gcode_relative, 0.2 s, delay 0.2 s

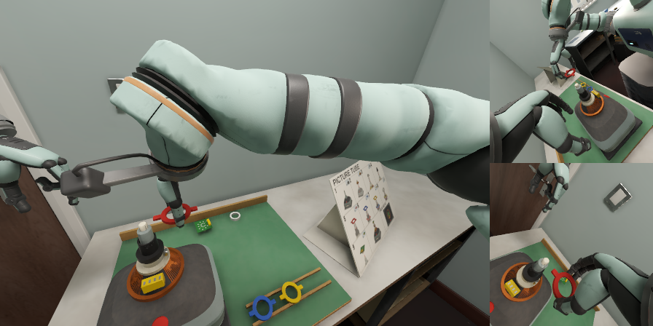R 474 105 1071, 0 0 -100, 88 48 0, 41, tips 13 13 104, 20 67 105, 6 66 106. L 480 313 1086, -17 -5 -98, -26 97 0, 33, tips 13 -8 104, 12 -71 105, 5 -37 62. Base. Head -2 7. Camera 249 -2 1262, 91 -4 -41, -4 -100 1

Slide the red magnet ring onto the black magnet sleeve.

T1 G91 G1 X-2.4 Y16.7 Z-6.1 A0.0 B0.0 C0.0 S25.9
T2 G91 G1 X0.0 Y0.0 Z0.0 A0.0 B0.0 C0.0 S33.8
